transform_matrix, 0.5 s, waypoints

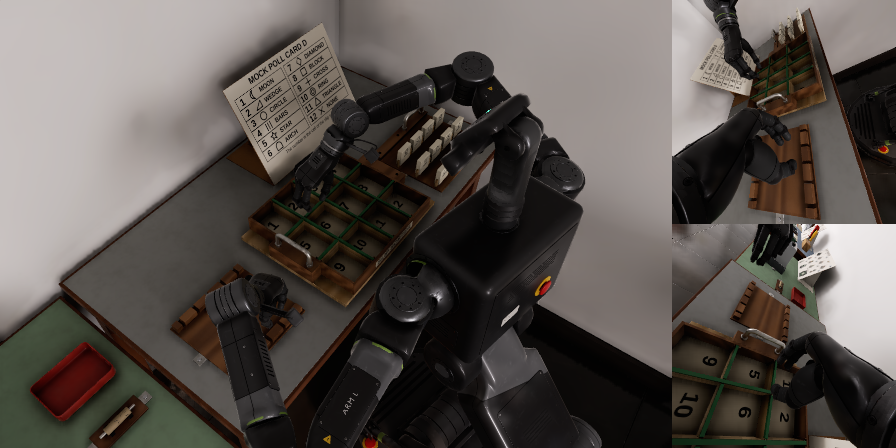R 439 83 161, 3 4 -100, 3 100 4, 31, tips 14 24 124, 24 70 126, 6 70 125, -10 40 65, -21 39 59. L 256 347 165, 0 0 -100, -54 84 0, 30, tips 15 -25 124, 24 -70 125, 7 -69 125, -10 -41 66, -22 -39 60. Base. Camera -261 634 1150, 48 -42 -77, -66 -75 1
right matrix: -0.999 0.032 0.034 0.439 0.033 0.999 0.043 0.083 -0.033 0.044 -0.999 0.161; gripper: 0.031; thumb: 0.014 0.024 0.124; index: 0.024 0.070 0.126; middle: 0.006 0.070 0.125; ring: -0.010 0.040 0.065; little: -0.021 0.039 0.059
left matrix: -0.841 -0.541 0.004 0.256 -0.541 0.841 -0.001 0.347 -0.003 -0.003 -1.000 0.165; gripper: 0.030; thumb: 0.015 -0.025 0.124; index: 0.024 -0.070 0.125; middle: 0.007 -0.069 0.125; ring: -0.010 -0.041 0.066; little: -0.022 -0.039 0.060
base: 0.000 0.000 0.000

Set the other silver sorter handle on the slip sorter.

right matrix: -0.865 0.487 0.120 0.498 0.498 0.863 0.085 -0.113 -0.062 0.133 -0.989 0.162; gripper: 0.032; thumb: 0.015 0.023 0.124; ring: -0.010 0.040 0.066; little: -0.021 0.039 0.060
left matrix: -0.841 -0.541 0.004 0.256 -0.541 0.841 -0.001 0.348 -0.003 -0.003 -1.000 0.165; thumb: 0.015 -0.024 0.124; middle: 0.006 -0.069 0.125; ring: -0.010 -0.040 0.065; little: -0.021 -0.039 0.060
